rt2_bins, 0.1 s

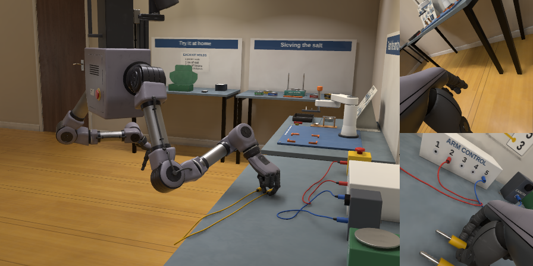R 401 -465 795, 7 3 -100, 40 -92 0, 12, tips 15 31 124, 21 59 125, 5 57 125, -11 40 66, -27 38 60. L 298 334 688, 0 0 -100, -100 1 0, 96, tips 15 12 123, 26 -105 124, 5 -106 125, -16 -106 122, -40 -102 103. Base. Camera -541 -1609 1301, 49 85 -20, 87 -49 2

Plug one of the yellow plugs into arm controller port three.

0 128 128 128 128 128 128 227 128 128 128 128 128 128 128 127 128 128 128 128 128 128 128 128 128 128 128 128 128 0 128 128 128 128 128 128 128 128 128 128 128 128 128 128 128 128 128 128
